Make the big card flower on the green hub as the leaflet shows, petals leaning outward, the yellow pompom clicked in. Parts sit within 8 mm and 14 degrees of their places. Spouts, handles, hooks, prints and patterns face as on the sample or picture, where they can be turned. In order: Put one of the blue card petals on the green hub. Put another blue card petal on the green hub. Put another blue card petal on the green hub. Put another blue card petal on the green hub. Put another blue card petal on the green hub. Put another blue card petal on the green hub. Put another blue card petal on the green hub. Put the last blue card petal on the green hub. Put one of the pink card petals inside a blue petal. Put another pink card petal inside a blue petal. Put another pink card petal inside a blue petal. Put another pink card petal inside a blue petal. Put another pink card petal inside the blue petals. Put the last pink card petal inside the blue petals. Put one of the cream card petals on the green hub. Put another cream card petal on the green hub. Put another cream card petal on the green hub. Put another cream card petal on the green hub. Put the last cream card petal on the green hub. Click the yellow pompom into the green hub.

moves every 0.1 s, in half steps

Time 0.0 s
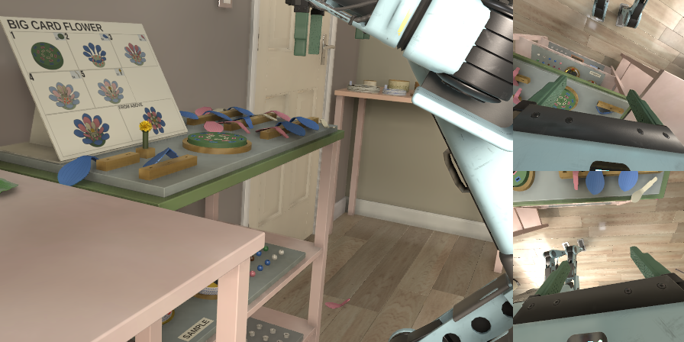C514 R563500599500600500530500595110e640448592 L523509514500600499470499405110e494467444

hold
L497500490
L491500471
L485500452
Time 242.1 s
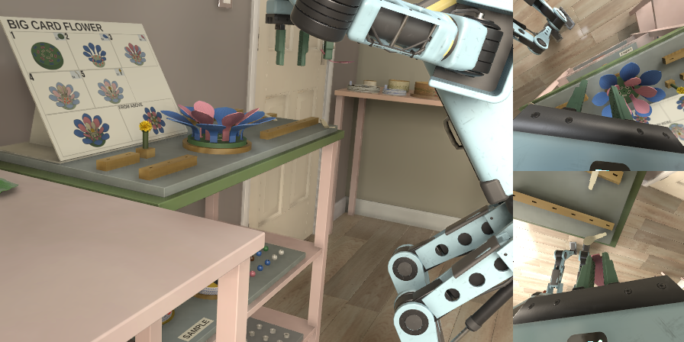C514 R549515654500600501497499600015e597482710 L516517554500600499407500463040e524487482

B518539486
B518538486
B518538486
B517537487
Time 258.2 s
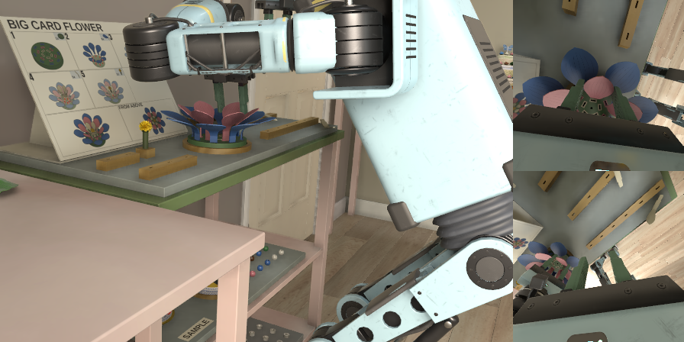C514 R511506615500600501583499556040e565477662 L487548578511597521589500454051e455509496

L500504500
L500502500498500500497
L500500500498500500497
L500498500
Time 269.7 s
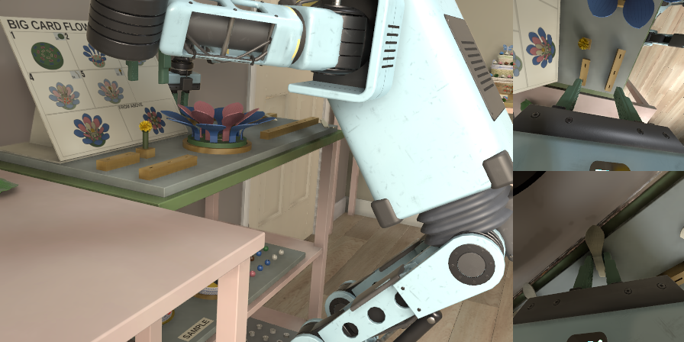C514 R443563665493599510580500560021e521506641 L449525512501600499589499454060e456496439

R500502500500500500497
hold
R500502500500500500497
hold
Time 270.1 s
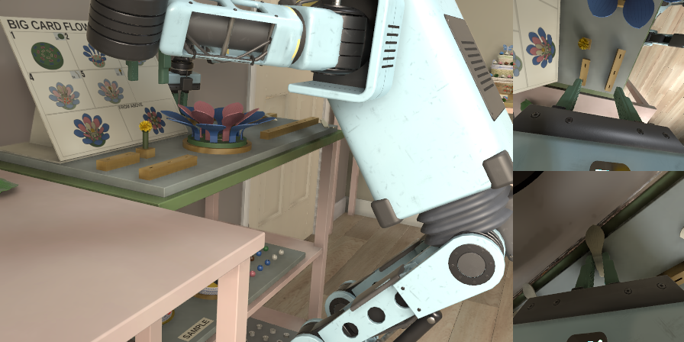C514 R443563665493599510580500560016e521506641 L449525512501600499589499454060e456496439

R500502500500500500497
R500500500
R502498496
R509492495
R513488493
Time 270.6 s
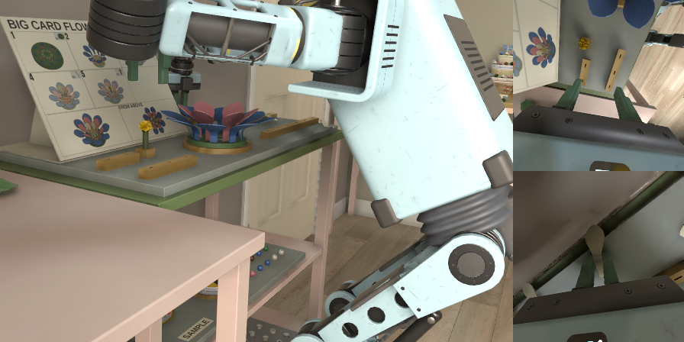C514 R443563664493599510580499560016e523506643 L449525512501600499589499454060e456496439

R517484494
R519484492
R519484490
R517482490
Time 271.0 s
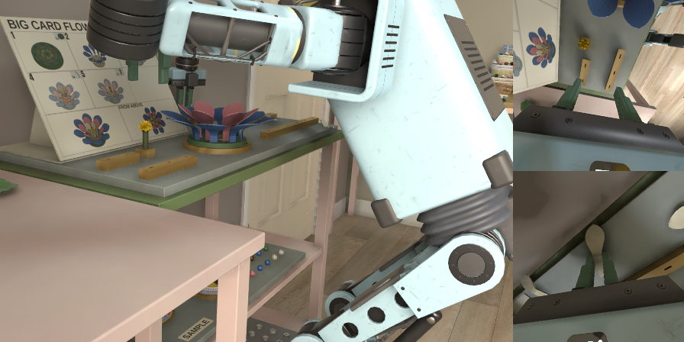C514 R447560662493599510580499560016e528504649 L449525512501600499589499454060e456496439

R517480490e520484520
R517480492
R515480493
R511480495
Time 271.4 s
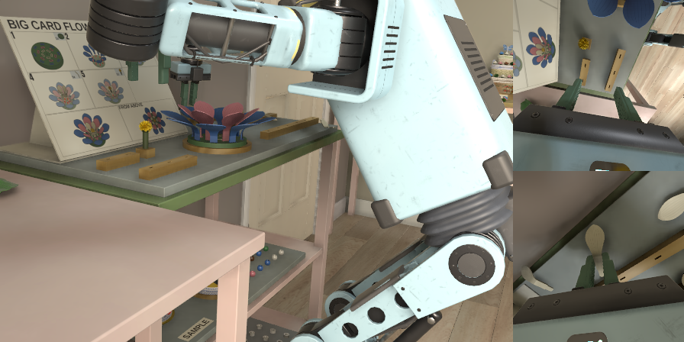C514 R451555660493599510580499560016e532502653 L449525511501600499589499454060e456496439

R507482495
R504490498
R502496500
hold
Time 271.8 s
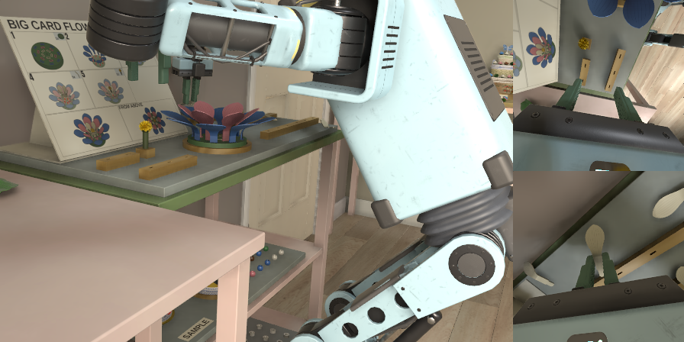C514 R452553660493599510580500560016e533501654 L449525512501600499589499454060e456496439

hold
hold
R505492492498492500500 L505496513502504496497e497488506
R510482485498486502500 L509490527505510490497e492480515
R517472476495480506500 L515480546508514485500e482482534
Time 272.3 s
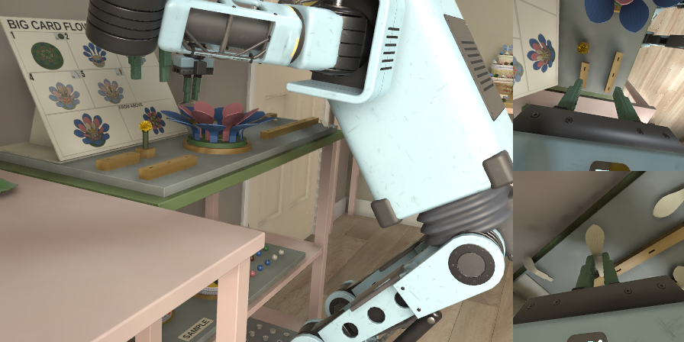C514 R453551658492599509577500564016e534500655 L450524514504600501587497451057e455494441

R524468464493476505500 L518474564508518483497
R531462453493470507500 L522466581510520481500
R538462444491466507500 L525460591514522477497
R542462440491466507500 L526458597516524478500
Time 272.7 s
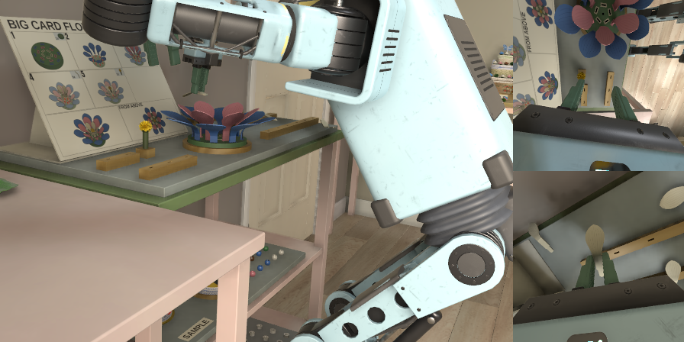C514 R459543648486599501561508579016e542498661 L455517531520598507578489438051e449492456

R543462436493464509500e542490524 L528456599516524478497e479486586
R543464436493464511500e542488522 L528458599518524478500
R545466436493466511500 L530460598520522478500
R543468436495466512500 L530464598522522478500
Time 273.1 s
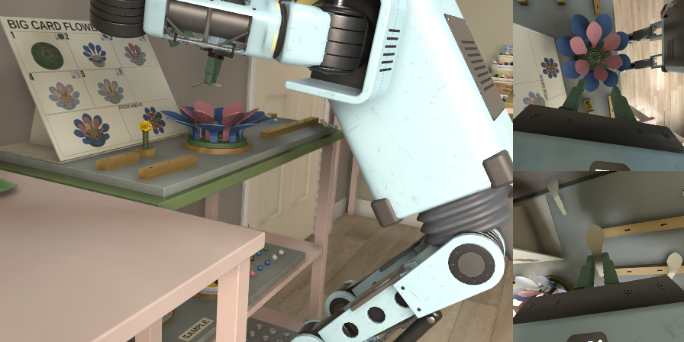C514 R469535634479597492537516592016e551496666 L461508553538591514563486424048e446489475

R541470438495464512500 L532466596522522480500
R540470440497466514500 L535470592522520480500
R543470438496466516500 L537476590522520480500
R543470438496466516500 L540486578522518482500
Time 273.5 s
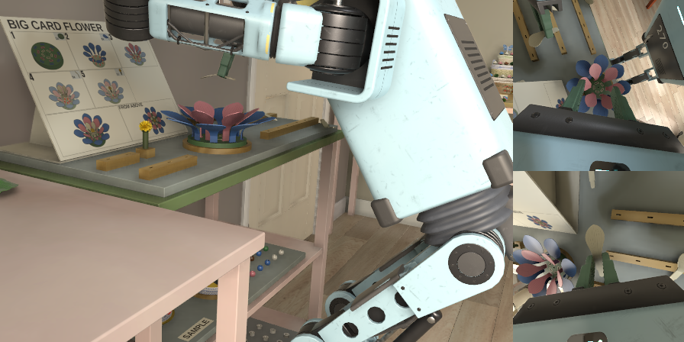C514 R478528620472594483510520597016e557496669 L469501573555581521548490413048e447491493

R543470436496466516500 L539498566522514484500
R543472438498468516500e518494506 L537510548519512488500
R540472440500468516500e516490506 L535522532515510489500
R538474446498472516500e514492503 L534528520e500522502
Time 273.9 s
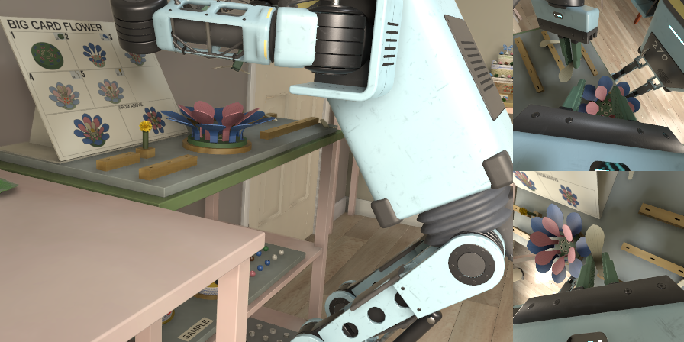C514 R487522607465590475483520596016e561495670 L478503585565572525538498407048e448498502

R533478449499474514500 L529528513e500514500
R529480457501478514500 L523524510
R524484464501480512500 L517522508
R519486474499484510500 L510512503
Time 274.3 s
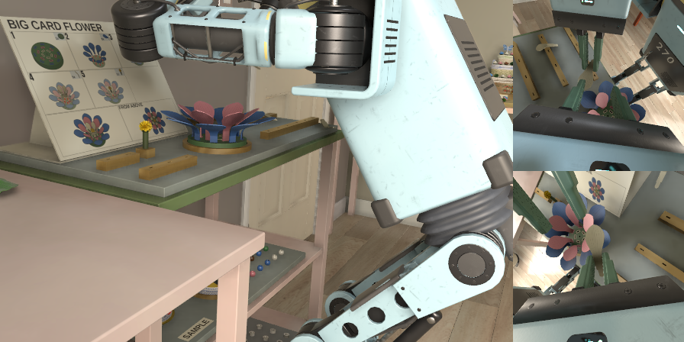C514 R494518597461587469464517592016e563494670 L483509587565571526538499407048e448500502

R514490481499486510500
R509492487501488508500
R505494490502492504500
R503498494500496502500
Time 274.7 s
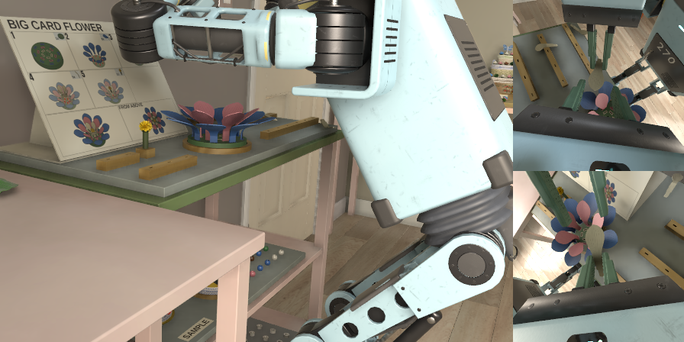C514 R496516594459584466455514588016e563494670 L484509587565571526538499407048e448501502

R500500498
hold
hold
hold
R500500500500500500497 L508510505502500498500
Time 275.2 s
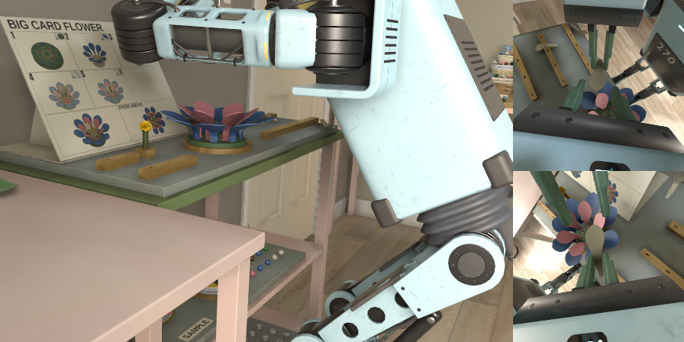C514 R496516593459584465455514588016e563494671 L483509587565571526538499407048e448501502

L513518509
L517522512
L517518510
L516516506
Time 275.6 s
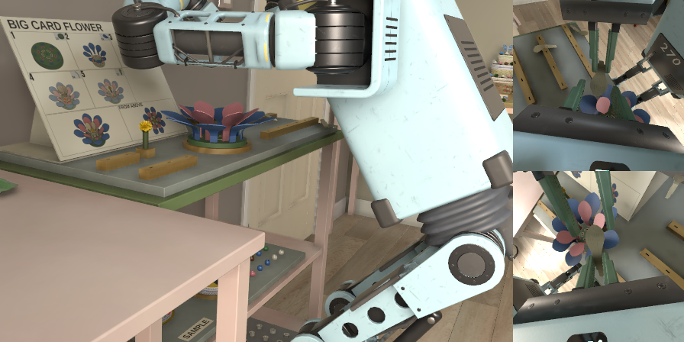C514 R496516593459584465455514588016e563494671 L486513589566570526538499407048e449504503

L512514505
L510510505
L508506503
L504504500
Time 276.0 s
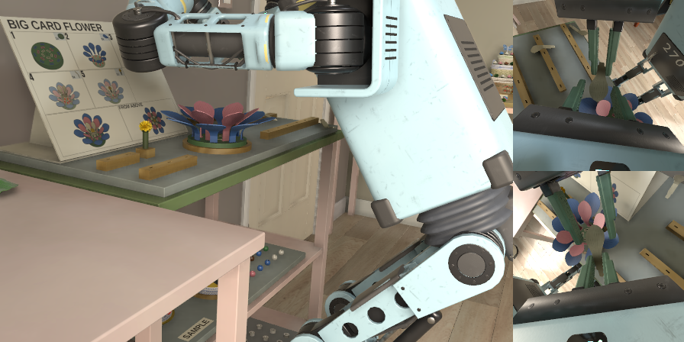C514 R496516593459584465455514588016e563494671 L489515590566570526537499407048e449505504

hold
hold
L500500500500500500497
hold
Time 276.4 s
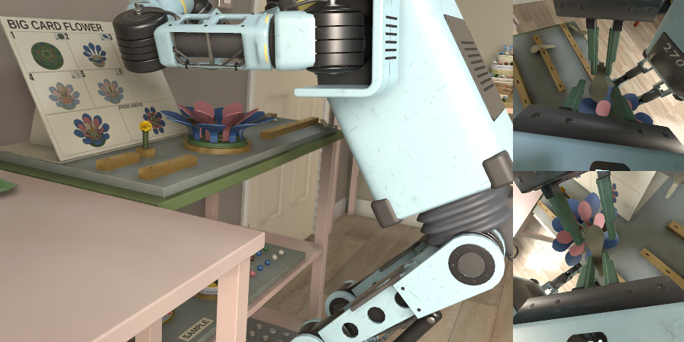C514 R496516593459584465455514588016e563494671 L489516590566570526538499407045e449505504

L500500500500500500497
hold
L500500500500500500497
hold
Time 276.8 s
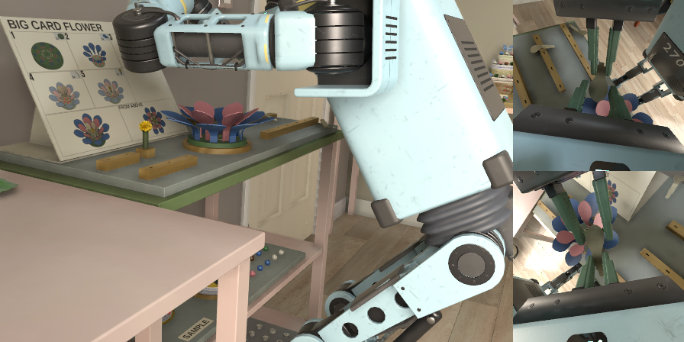C514 R496516593459584465455514588016e563494671 L489516590566570526537499407039e449505504

L500500500500500500497
hold
L500500500500500500497
hold
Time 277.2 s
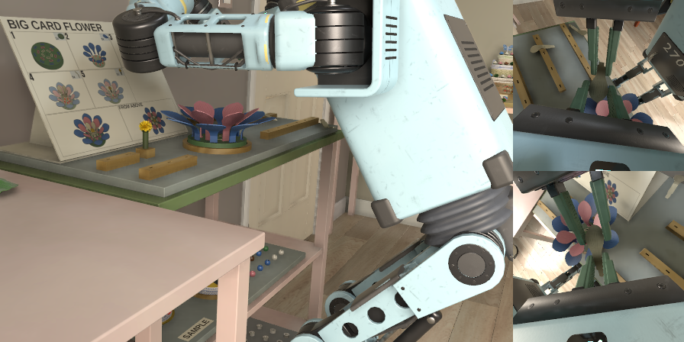C514 R496516593459584465455514588016e563494671 L489516590566570526537499407033e449505504

L500500500500500500497
hold
R500500500500500500513 L500500500500500500497
hold
hold
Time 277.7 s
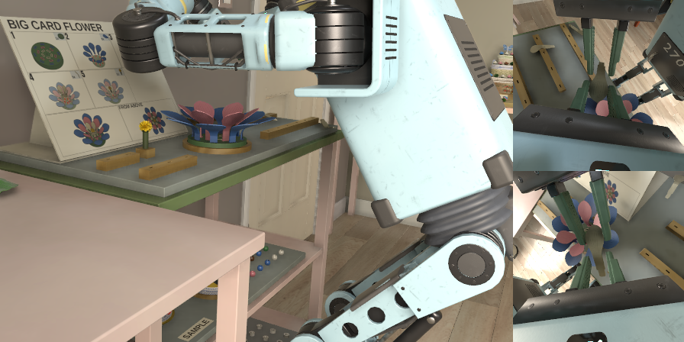C514 R496516593459584465455514588029e563494671 L489516590566570526537499407033e449505504

hold
hold
R502494502
R506488505
R509482509
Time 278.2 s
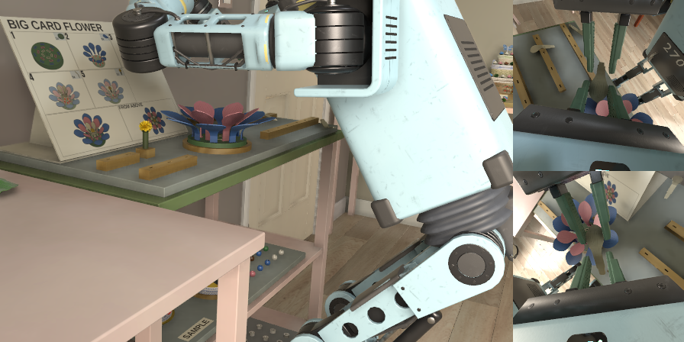C514 R497514594459584465455514588029e564494671 L489516590566570526537499407033e449505504

R511478509
R511476509
R511478509
R509482509
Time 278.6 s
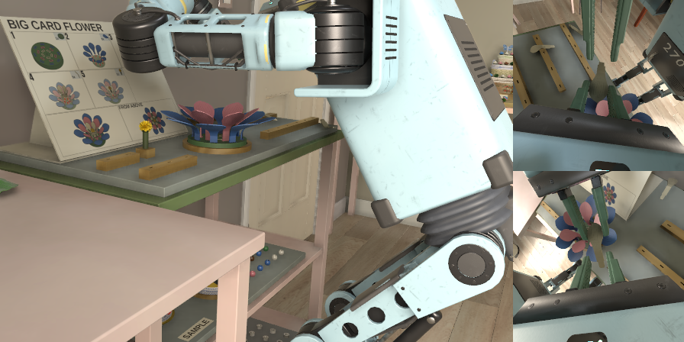C514 R499509596459584465455514588029e567492671 L489516590566570526537499407033e449505504

R507486507
hold
hold
hold
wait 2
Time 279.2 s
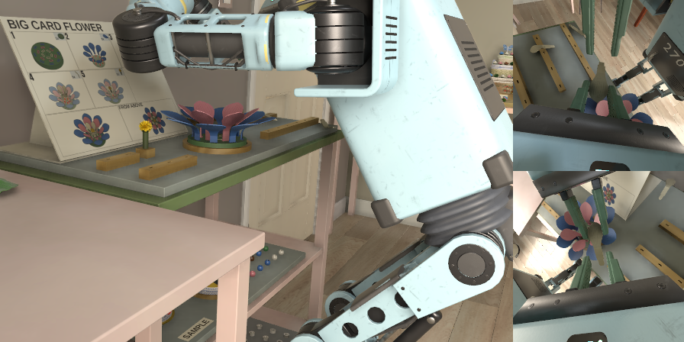C514 R500508597459584465455514588029e568491671 L489516590566570526537499407033e449505504

R506490503 L496502498504504504500
R509480507 L495504493507506511500
R513474513502500498500 L493506489508510517500
R516472516507500495500 L491508487508514521500
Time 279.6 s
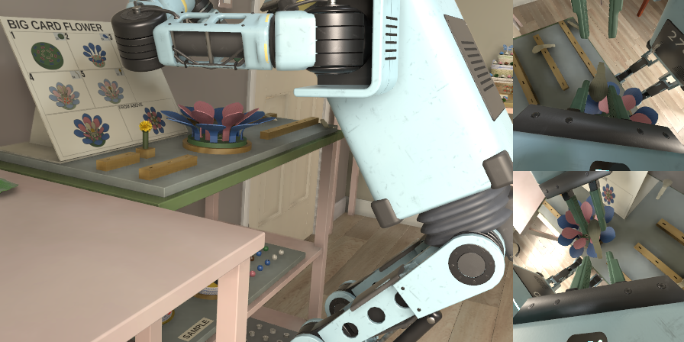C514 R502505598459585465455514588029e569490672 L488517588562574526533506406033e448504502

R518480520511500487500 L489510485510516525500
R516494524516500482512e489474493 L486510480511518527500
R515504528520500478500e485472490 L484512478511520527500
R517508530523500476500 L486510478511520527500
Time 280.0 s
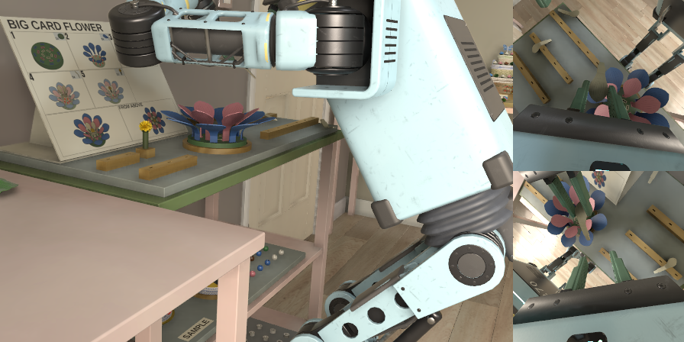C514 R506502604472594478456509590041e567485670 L485519584548584525515520403033e448502500

R515510530521500476500 L486508480509522529500
R513512527520500478500 L486510480509522529500
R513512525518500480500 L486510482507522529500
R512510523516502482500 L486510482505522529500e497482486
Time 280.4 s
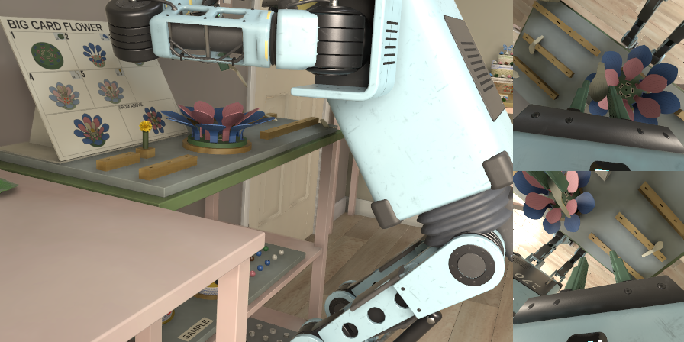C514 R509505610487599490457504590041e563482668 L482521580535590524496527404033e447500497

R510510521514502483500 L486508482505524529500
R508508519513500487500e495482493 L486508480505524529500
R507506515511500489500e501478494 L486510480503524528500
R507502511509500491500e499482494 L488510483501524528500
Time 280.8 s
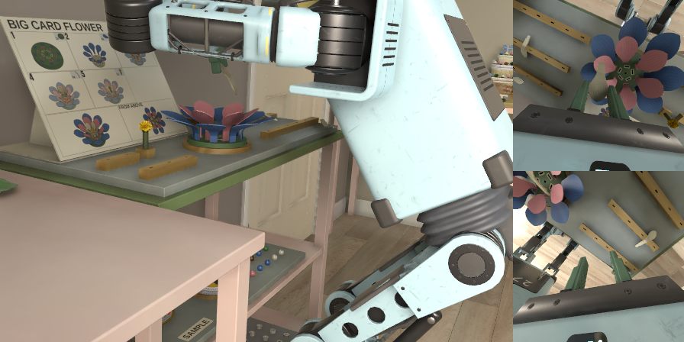C514 R511506614497600500459499591041e562478667 L479523576519595523472528408033e447497494

R503502506e500492498 L487512485501524528500
L486512482501524528500
L486514482499524528500
L487514485497524526500
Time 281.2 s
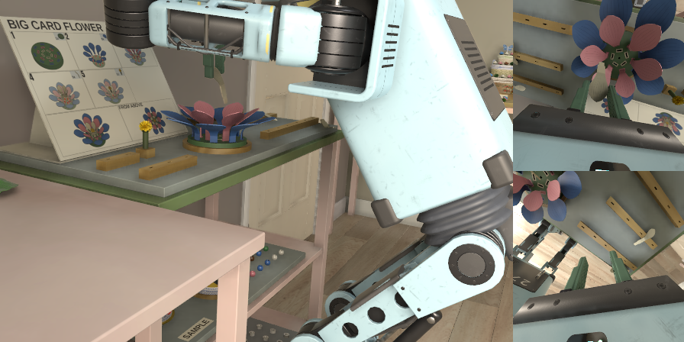C514 R511506615499600502458498591041e562477667 L476526572501598521448519416033e446495492

L489514487495524526500
L491518487495524526500
L493518491496522524500
L493520493496518520500
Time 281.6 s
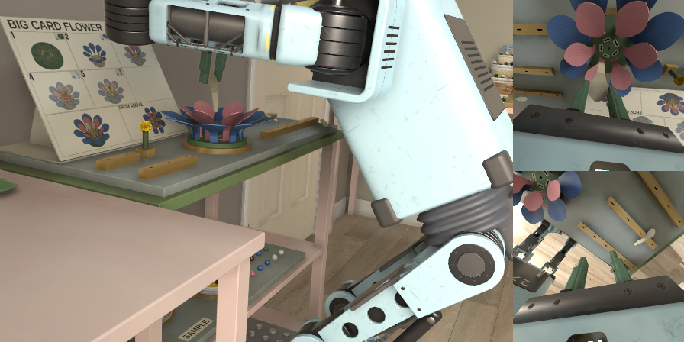C514 R511506615499600501458498591041e562477667 L474530570486597519432505426033e446494492

L496526498497512514500
L498534498497508508500
L498536500
L500536500500500502500
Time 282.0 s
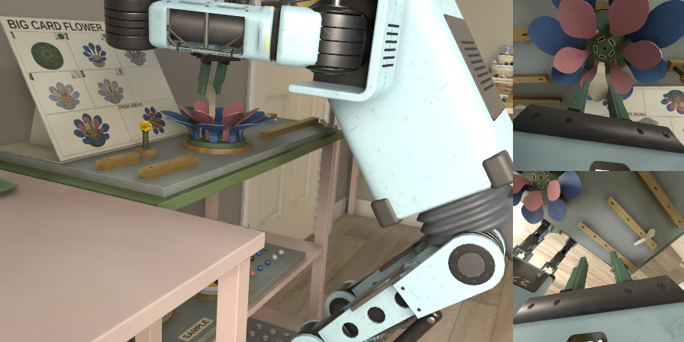C514 R511506615499600501458498591041e562477667 L473537569482597519429500430033e446496492

L500530500
L500522500
L500512500
L500506500
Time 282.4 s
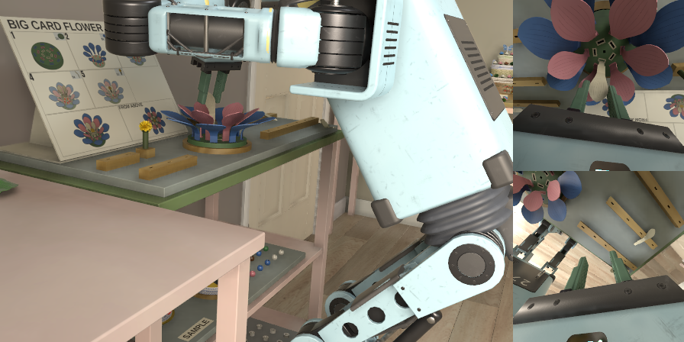C514 R511506615499600501458498591041e562477667 L473541569482597519429500430033e446499492

hold
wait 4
L500502500
L502504500498500500500
L502506500
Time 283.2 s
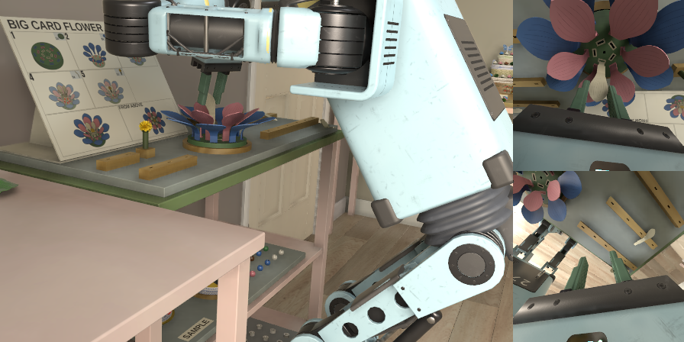C514 R511506615499600501458498591041e562477667 L473542569482597518429500430033e446499493

L500506500
L500508500
L500508500
L500510500498500498500
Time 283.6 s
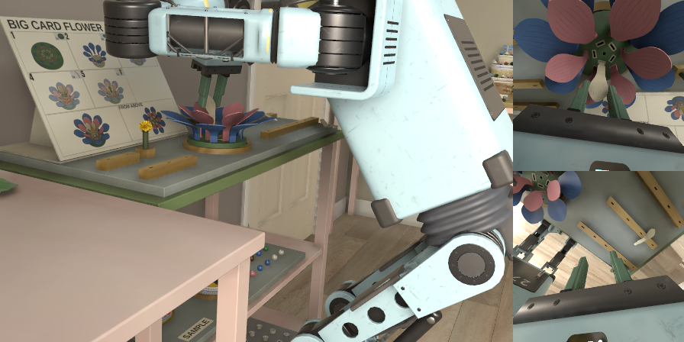C514 R511506615499600501458498591041e562477667 L473543569482597518429500430033e446500493

L500510500
L498512502496500496500
L498512502
L500512502
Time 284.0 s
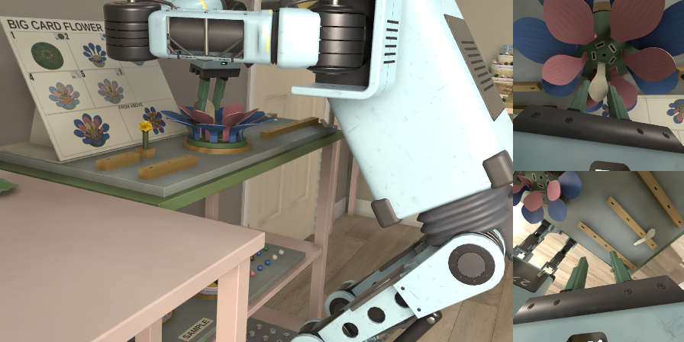C514 R511506615499600501458498591041e562477667 L473545570484597516429500430033e446501493

L500512500
L500510500
L500508500
hold
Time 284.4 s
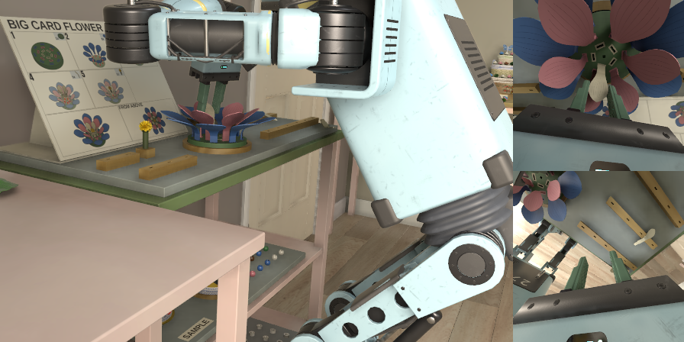C514 R511506615499600501458498591041e562477667 L473547570484597516429500430033e446502493

hold
L500502500
L500500500
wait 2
R485508505500506502497e502492498 L500500500500500498509
R467518511498512502500e500488496 L502498500
R452528517498514504497e492502497 L500488500500500500500
